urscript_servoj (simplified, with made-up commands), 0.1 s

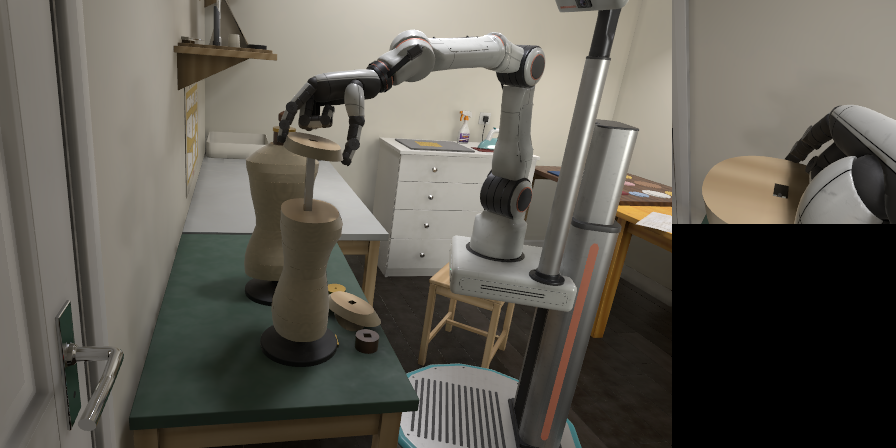R joints -51 2 94 -32 34 51, 507 532 444, 13 49 -86, 94 20 26, 75, tips 21 1 177, 21 130 178, 9 64 89, -15 61 79, -31 60 72. Torso joints 445. Base. Camera 280 1464 608, 17 -93 -32, -97 -21 8
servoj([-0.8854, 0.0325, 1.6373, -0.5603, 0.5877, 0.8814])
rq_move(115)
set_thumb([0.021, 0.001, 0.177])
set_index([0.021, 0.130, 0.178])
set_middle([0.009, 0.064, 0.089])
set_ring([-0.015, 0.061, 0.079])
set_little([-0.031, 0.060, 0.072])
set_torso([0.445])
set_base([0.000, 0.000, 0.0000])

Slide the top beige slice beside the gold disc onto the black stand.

servoj([-0.8753, 0.0702, 1.5619, -0.4901, 0.6969, 0.7685])
rq_move(143)
set_thumb([0.022, 0.027, 0.177])
set_index([0.022, 0.106, 0.178])
set_ring([-0.014, 0.060, 0.080])
